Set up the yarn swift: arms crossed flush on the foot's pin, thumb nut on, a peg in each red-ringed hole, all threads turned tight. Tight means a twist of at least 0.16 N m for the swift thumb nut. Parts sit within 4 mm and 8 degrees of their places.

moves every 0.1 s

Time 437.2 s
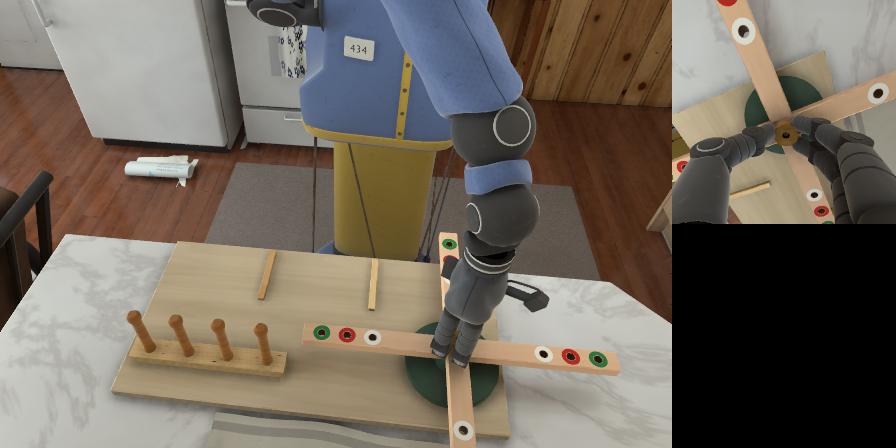C546 R546665353500600500446500416019t500479676i515519677m485522678e494509428

R502500501499524500500i500489496e462515479
R502500500500542500500t500516493i500487495m500486495e443528467
R501500499500551499500t500518492i500484494m500483494
R501500500500553499500t500520491i500483493m500482493
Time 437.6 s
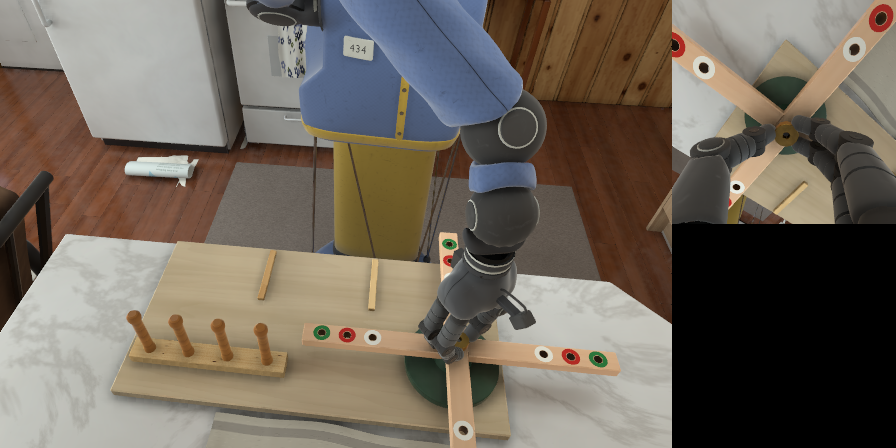C546 R546665352500600500408500460018t500479675i515519677m485521677e477518418

R502499500500553500500i500484494
R502500500500553500500
R501500500500552500500
R501500500500552500500
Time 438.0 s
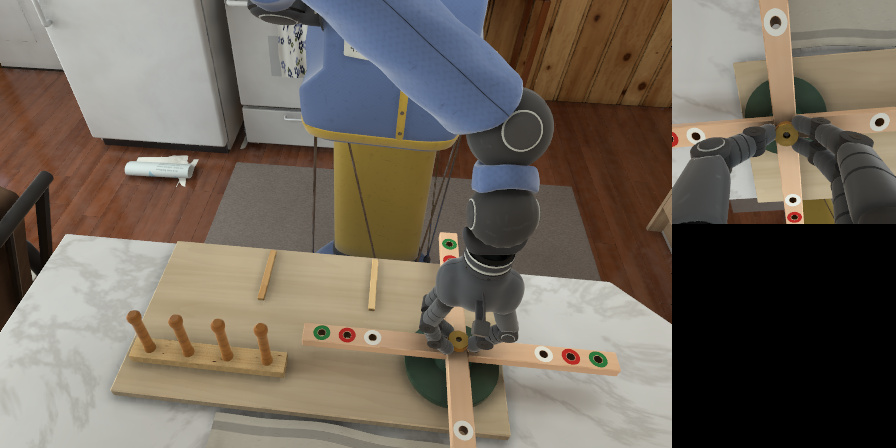C546 R546665352500600500406500535018t500480675i515519677m485521677e468526412

R501499500500553500500
R500499500500552500500e486518490
R500500500500553500500
R500500500500553500500e488517491
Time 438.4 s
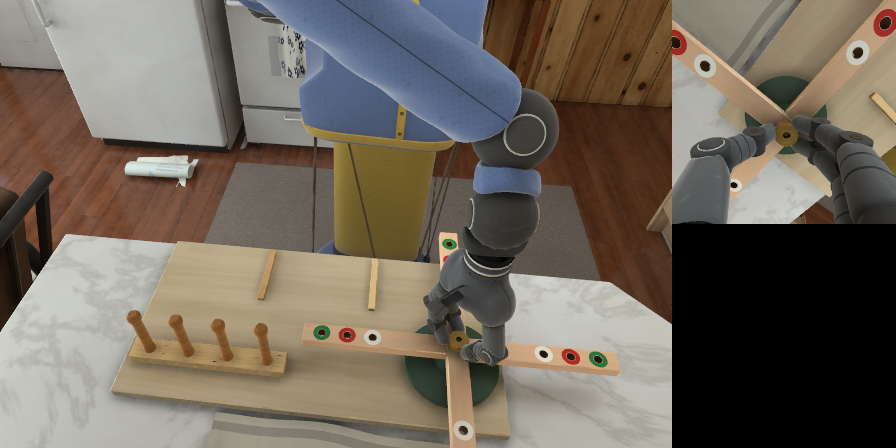C546 R546665351500600500457500590018t500480675i515519677m485521677e461535407

R500500500500552500500
R500500501500551500500
R500499501500549500500e491514494
R500500501500545500500e496505498
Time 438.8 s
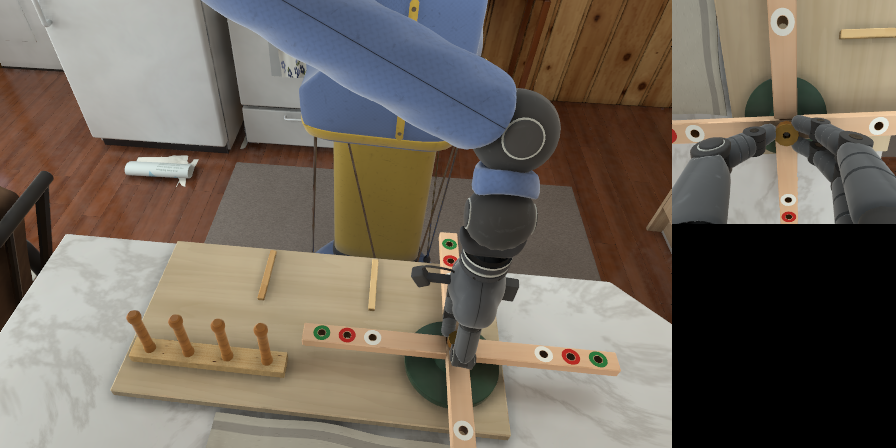C546 R545665351500600500528500596018t500480675i515519677m485521677e456543403

R500500501500546500500
R500499501499549500500e493513495
R500500501500552500500
R500500501500552500500e493515494
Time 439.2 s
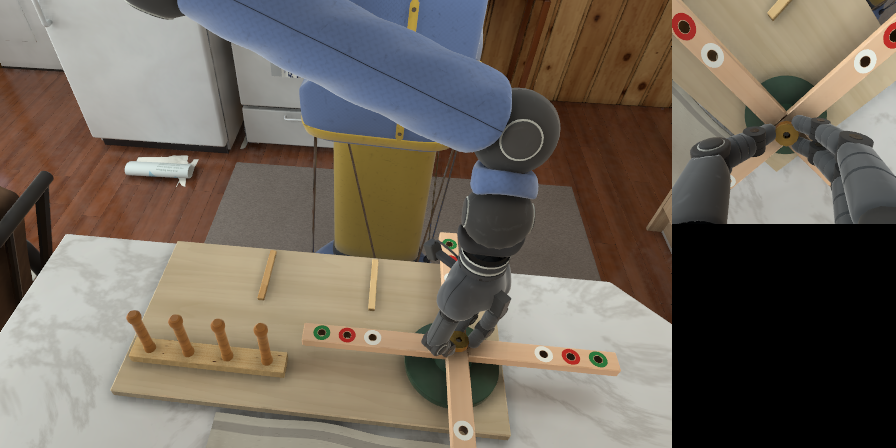C546 R545665352500600500585500553018t500480675i515519677m485521677e453548401

R500500501500551500500
R501500501500550500500
R501500501500550500500e496513496
R501499501500550501500
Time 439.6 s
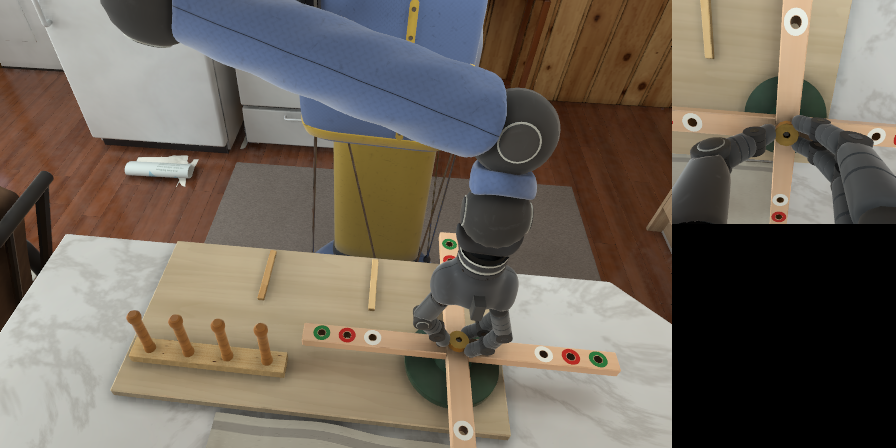C546 R545665352500600500598500482018t500480675i515519677m485521677e450556398

R501499501500545501500e501502499
R501500500499535500500e504487504
R500499500499528500500e507476508
R500499500500526500500e510472510
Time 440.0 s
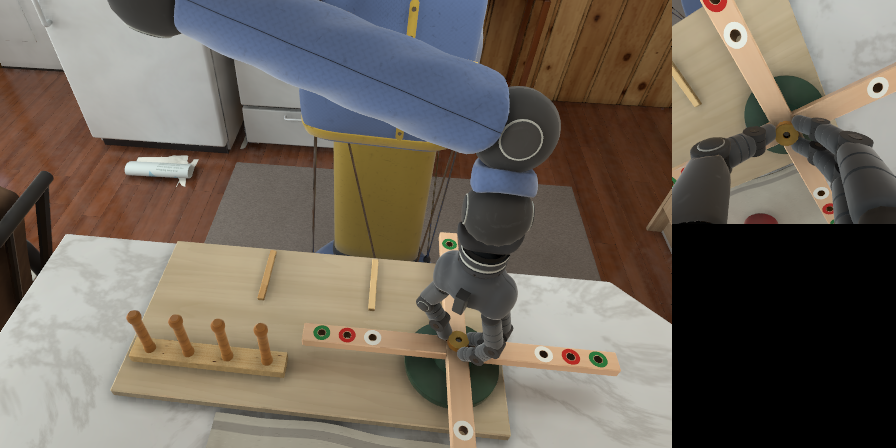C546 R545665353500600500578500437017t500480675i515519677m485521677e451553399

R500499500500526500500e511473510
R500499499500526500500t500519491i500485494m500484494e506484506
R500499499500526500500
R500500499499527500500i500487495
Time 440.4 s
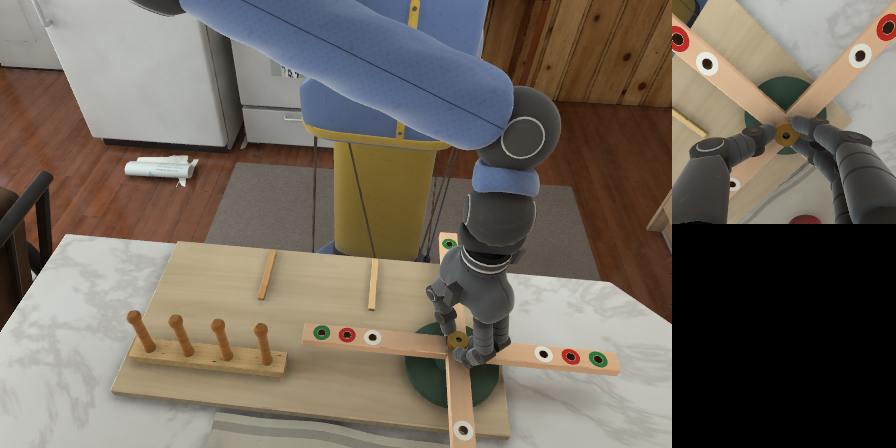C546 R546665353500600501550500413018t500478675i515517677m485521677e453548401

R499500499499521500500
R498500499500511501500t500522490m500482493
R497500499500504501500t500522490m500481493
Rt500523490i500489496m500479493
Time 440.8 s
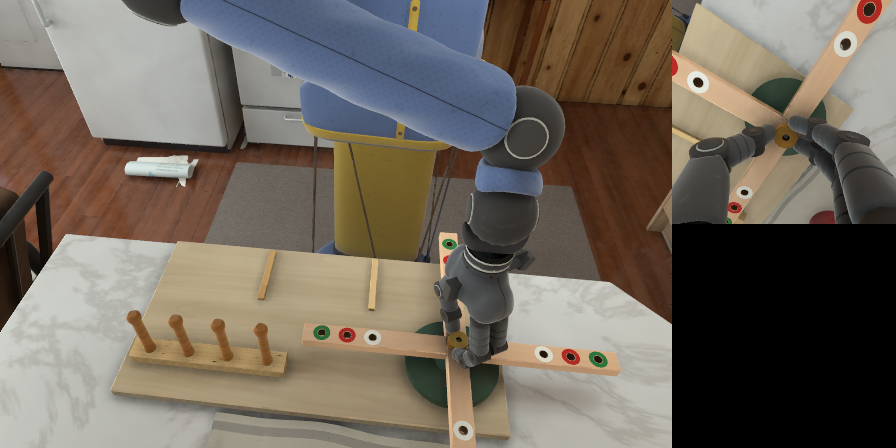C546 R546665353500600500537500407017t500479675i515515676m485522677e453550400

hold
R496499498500499500500t500512496i500495498m500489497
R496499498500496500500t500499500i500500499m500499500
R496499499500496501500t500499500i500502500m500501500
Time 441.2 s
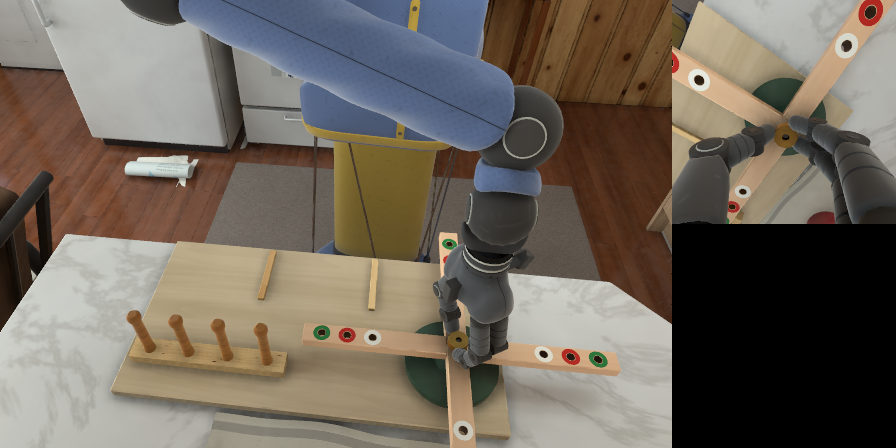C546 R546665353500600500540500409020t500477676i515516677m485523678e452550400

Rt500498500i500503500m500503500
R497500499499499500500t500497500i500503500m500504500
Rt500495500i500509500m500505500
Rt500494500i500511500m500503500
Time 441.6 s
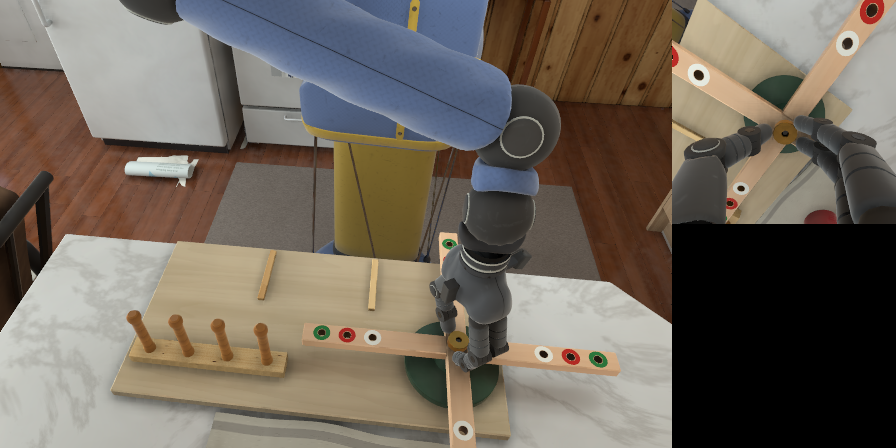C546 R545664352500600500541500409030t500472676i515523677m485528678e452550400

Rt500496500i500510500
R501494502t500501500i500503500m500498500e504491504
R502481501i500499500e504483507
R499472502500498501500e501479510
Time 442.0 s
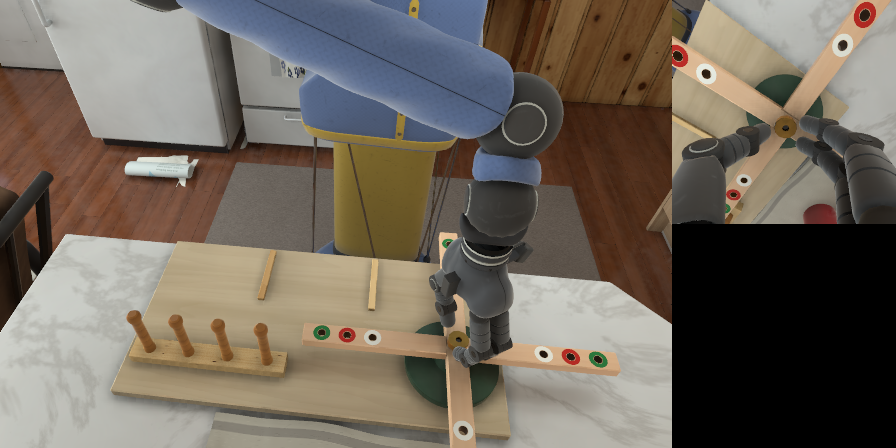C546 R545659352500600500542500409033t500472676i515528677m485527678e452547402

R491473502499495501500i500498501e494479511
R480481502498490502500t500500501e486480513
R470490502496485502500e478482514
R463496503496483503500e472484515
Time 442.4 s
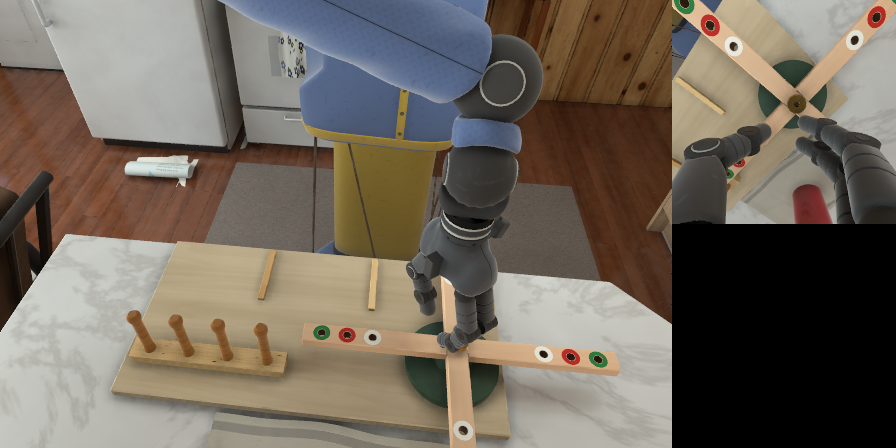C546 R535652353498600495556497418032t500472677i515527678m485526678e446539407

R461497504496484503500e469486515
R464497503496484502500e470487515
R468498503496483503500
R471498503496482503500
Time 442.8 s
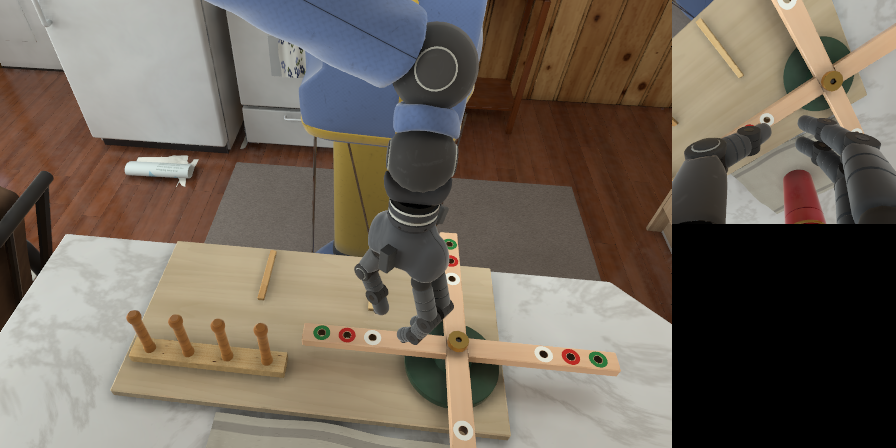C546 R520651354497599488575495434032t500472677i515527678m485526678e433534413

R471498503495482503500
R468498503495482503500e472489519
R466497503495482503500e470489521
R466497503495482503500e468492521
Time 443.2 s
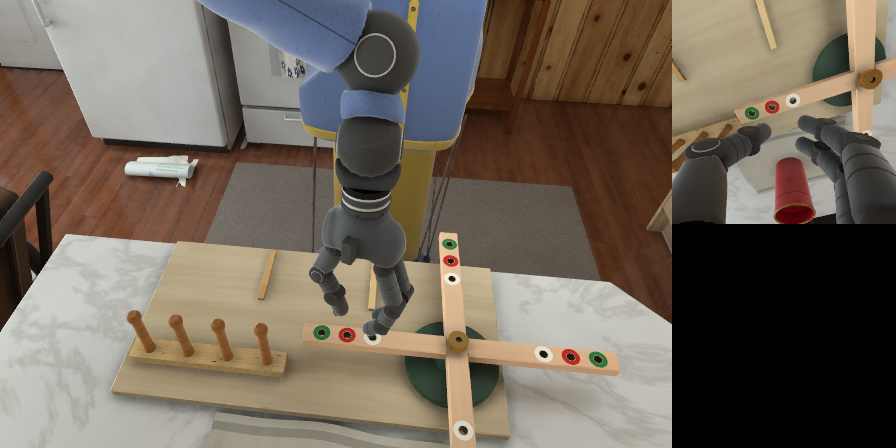C546 R505650355497598480590494457032t500472677i515527678m485526678e421530421

R468498503496482503500e468494521
R470498503496482503500
R471498503495482503500
R469498503495483503500
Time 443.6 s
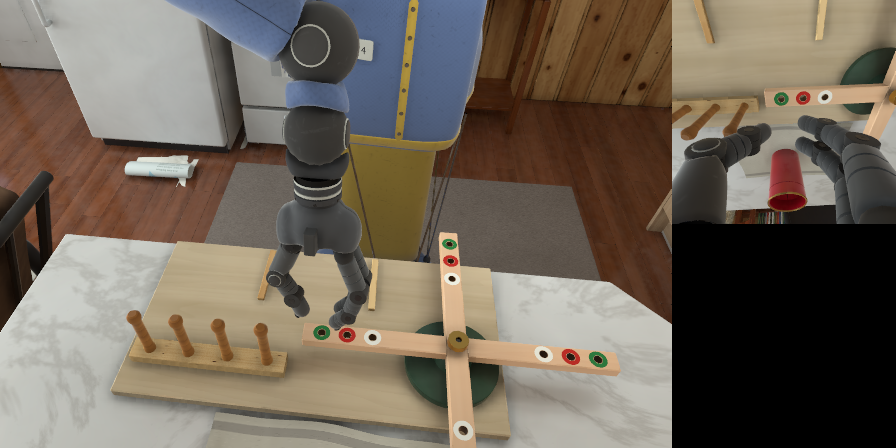C546 R492649355500596473598495483032t500472677i515527678m485526678e407529429

R464497503496484503500e464499526
R461497503496484503500e461500530
R461497503496483502500e460503531
R466500502496485502500
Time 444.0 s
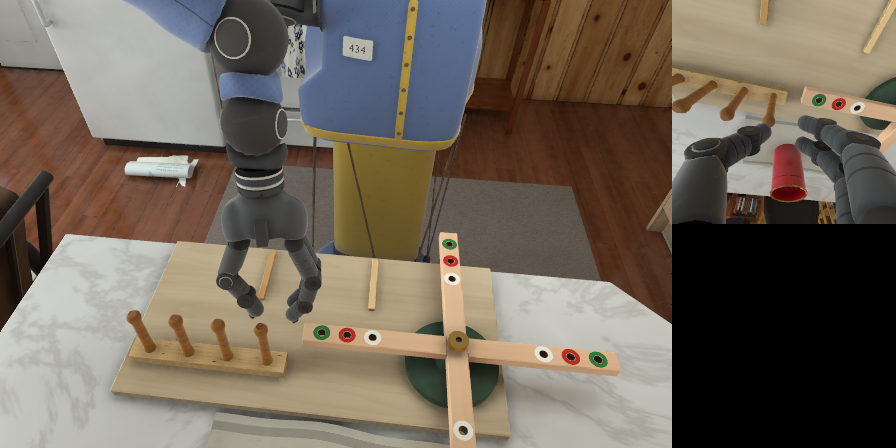C546 R475647356504595468600498508032t500472677i515527678m485526678e391530440

R475505499496488502500
R486509498498492502500
hold
R501501500
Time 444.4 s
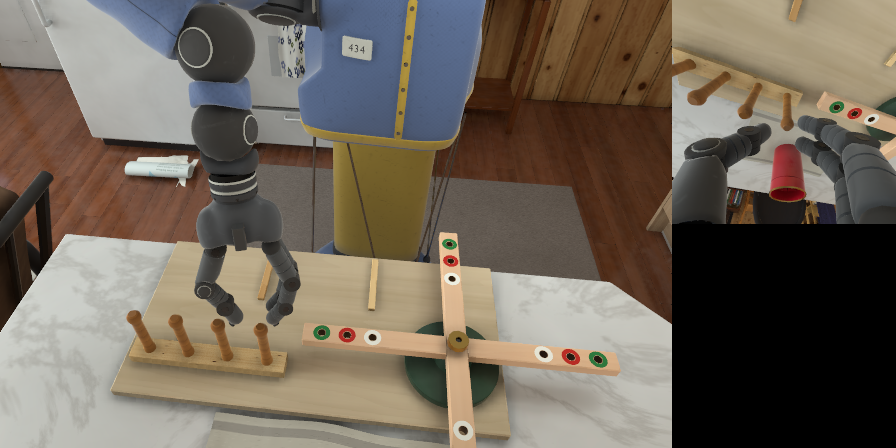C546 R470650355506594466598500518032t500472677i515527678m485526678e384533445

hold
hold
hold
R501507499
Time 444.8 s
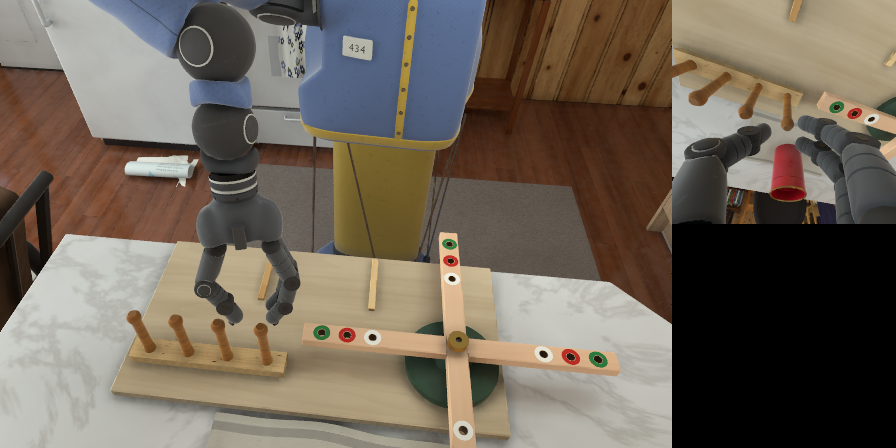C546 R470650355506594466598500517032t500472677i515527678m485526678e384533445

R501512497
R501516496
R502515496t500505500i500495500m500496500
R502513497t500513500i500488500m500488500e500504497
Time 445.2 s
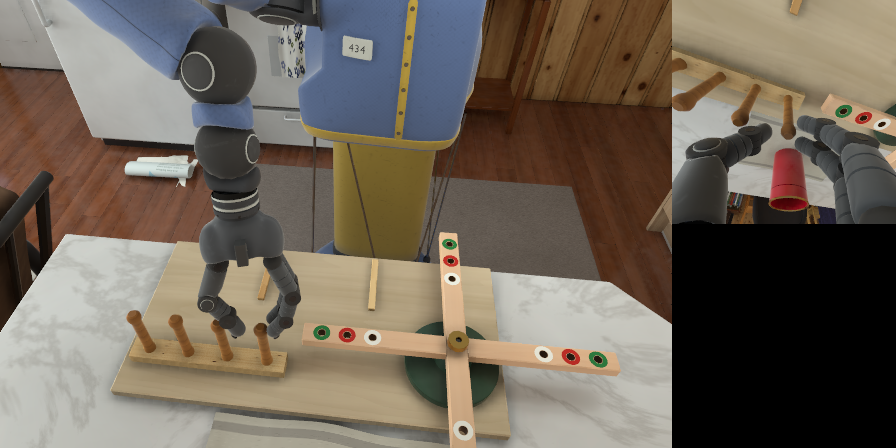C546 R470656353506594466598500517027t500475677i515524678m485524678e384536442

R502509498i500487500e500501499
Rt500504499i500497499m500498500
Rt500511495i500491496m500492497
Rt500518491i500487494m500486494
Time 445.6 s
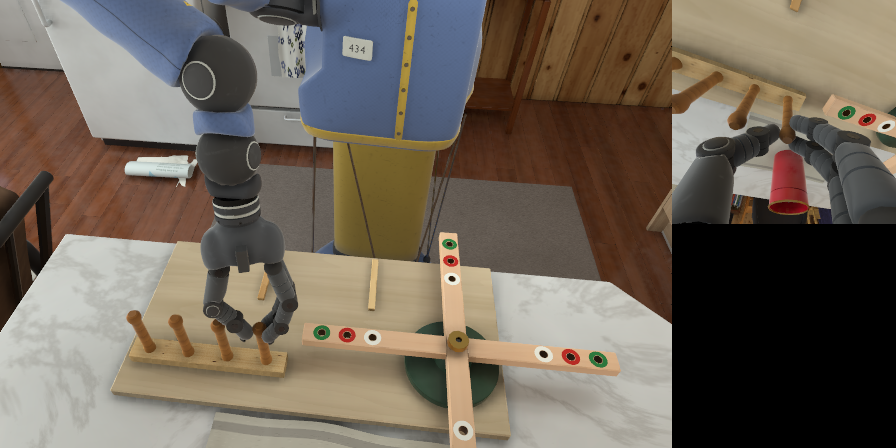C546 R470658353506594466598500517009t500485675i515516677m485516677e385537441

Rt500522489i500482493m500482492
Rt500524488i500480492m500481492
Ri500479491
R501498500
R501488500
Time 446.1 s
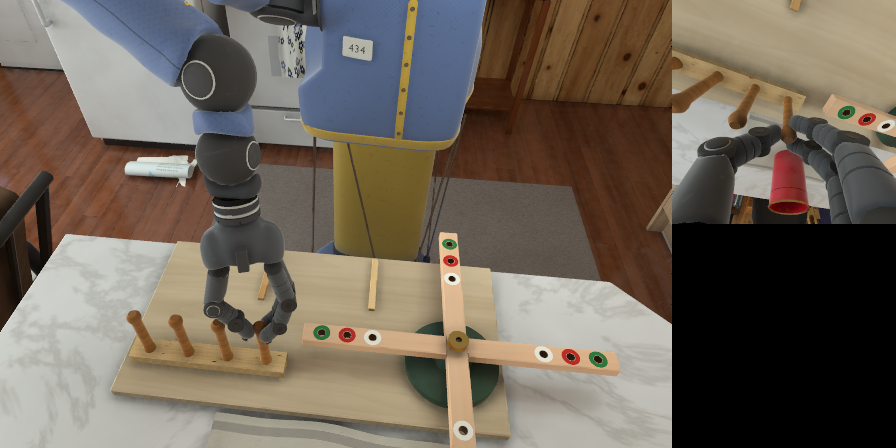C546 R470657353506594466598500517006t500486675i515516677m485514677e385536441

R502476501
R507470501499499500500
R514470501500498500500e508482508
R528472500500497500500e519479500
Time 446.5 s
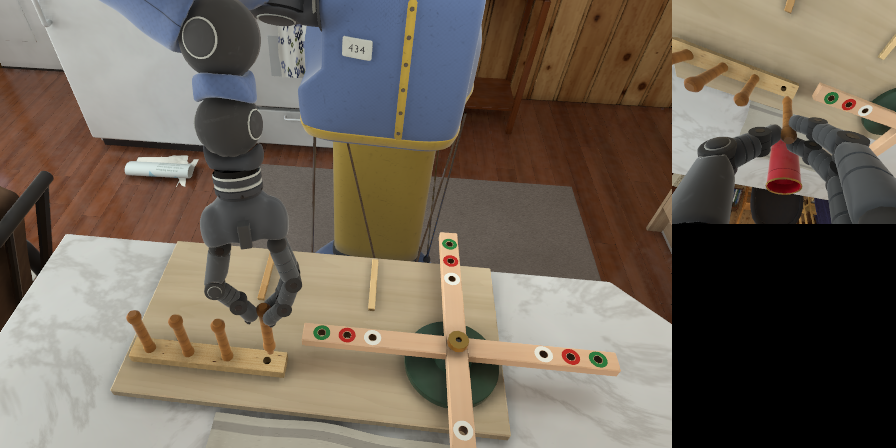C546 R474645353507594466598500519005t500487675i515515677m485514677e386531444

R542473498500496501500
R550478498500495501500
R553481498501495500500t500522489e533485486
R553486499501495500500e535486485
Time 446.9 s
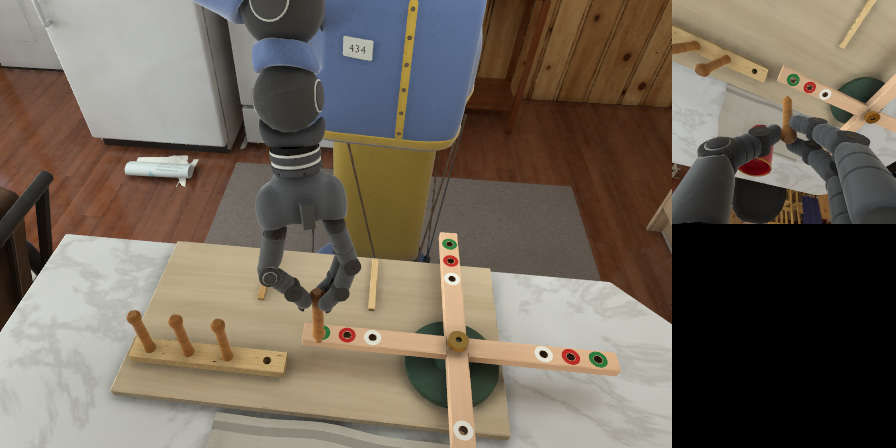C546 R494635351508594468597500526005t500487675i515515677m485514677e400524438

R554489499500495500500e536489484
R556493499500495500500e536493482
R557495498500494500500e537495482
R556498497500494500500e538496483
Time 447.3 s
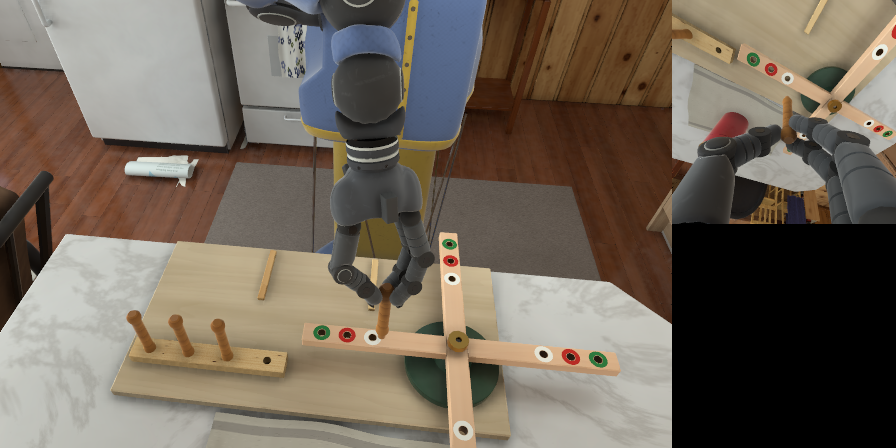C546 R518632350510594469594501534005t500487675i515515677m485514677e417520430

R556499498500494499500e538497484
R555500499500494499500e538499484
R555500499500494500500e540500484
R556502499500494500500e542501485
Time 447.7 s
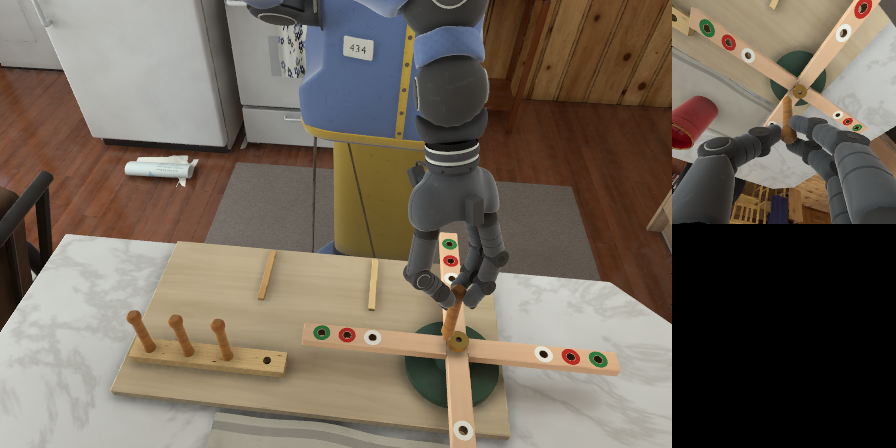C546 R541632349513595470591501542005t500487675i515515677m485514677e435519423

R556503498500494500500e542502486
R556503498500494500500e542503488
R555503498500495499500e543504489
R556505499500496499500
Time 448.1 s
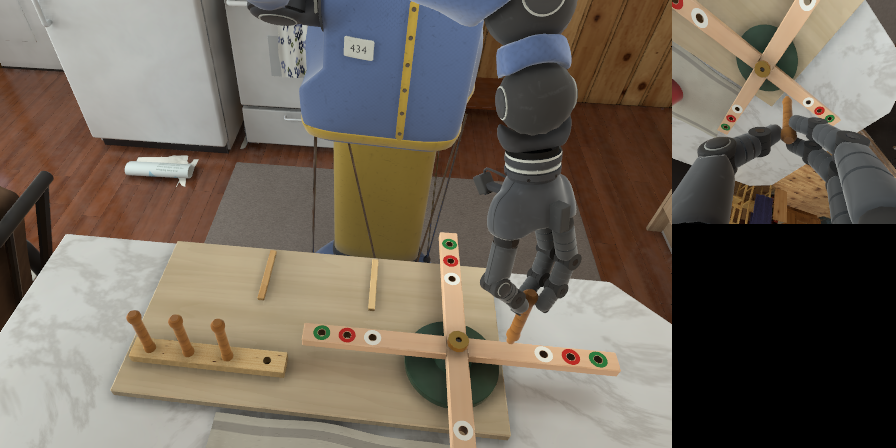C546 R564633348515595472587500548005t500487675i515515677m485514677e454521417

R555507499500496500500
R551509499500495500500
R545509499499496500500e537507494
R530509499499497499500e525505497
